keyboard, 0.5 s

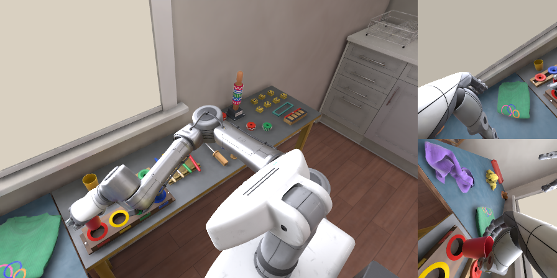R -357 759 426, -31 87 39, -78 0 -63, 44, tips 13 19 134, 26 78 135, 7 80 135, -11 47 60. L -516 557 227, 0 100 0, 71 0 -70, 104, tips 9 10 133, 25 -112 135, 7 -113 135, -11 -113 131. Base. Camera 895, 2 69 73, 100 -3 0

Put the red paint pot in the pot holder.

R> f23 s3 x15 thumb 0 -1 0
